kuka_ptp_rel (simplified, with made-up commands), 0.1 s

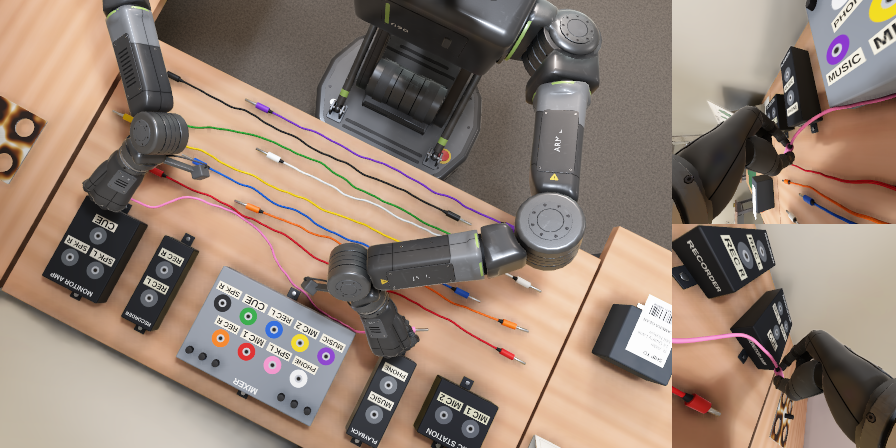R joints 105 58 -96 101 -141 77 -144, 610 -401 85, 9 -60 -80, 100 5 7, 2, tips 15 34 124, 16 58 125, 6 45 64, -10 41 57, -21 41 52. L joints 115 18 -113 79 65 -104 72, 598 214 86, -27 53 -81, -88 -47 -1, 1, tips 15 -35 124, 16 -58 125, 7 -44 64, -10 -41 58, -22 -41 52. Torso joints 174. Base. Camera 584 55 1150, -10 -4 -99, -45 89 1

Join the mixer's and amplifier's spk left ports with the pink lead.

R: PTP_REL {A1 0.19, A2 -0.73, A3 2.35, A4 -3.44, A5 3.37, A6 -1.90, A7 2.18}
R: GRIP(0.0)
L: PTP_REL {A1 0.36, A2 -0.42, A3 2.26, A4 -2.24, A5 0.66, A6 3.17, A7 1.78}
L: GRIP(0.0)
L: SET_thumb({thumb_x 0.2, thumb_y -0.9, thumb_z -0.6})
